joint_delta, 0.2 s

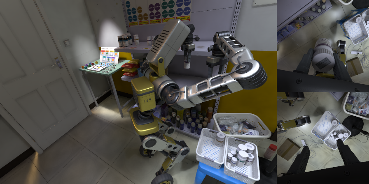R joints 133 40 -96 106 128 -101 -24, 345 -143 1053, 0 0 -100, 100 4 0, 63. L joints 131 38 -90 103 -52 106 65, 343 135 1072, 0 0 -100, -10 -99 0, 43. Torso joints 276. Base. Camera -233 -701 1448, 16 83 -53, 95 -28 -15

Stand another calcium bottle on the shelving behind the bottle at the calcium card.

R463554457556441546545500 L493500510500497505275490 B500500500
